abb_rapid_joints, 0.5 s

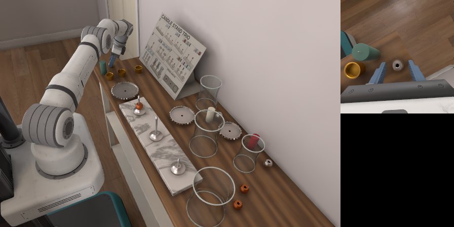R joints -54 76 38 24 73 68, 419 642 37, -37 16 -92, 39 92 0, 54. Torso joints 480. Base. Camera 117 -595 865, 36 62 -70, 89 -45 6
MoveAbsJ [-54.0,76.2,38.1,24.2,72.9,68.4], vmax, fine, tool0;
g_MoveTo 54.0;
Set_torso [480.4];
Set_base [0.0,0.0,0.0];

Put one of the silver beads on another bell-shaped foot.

MoveAbsJ [-53.9,78.0,37.4,24.4,71.8,68.0], vmax, fine, tool0;
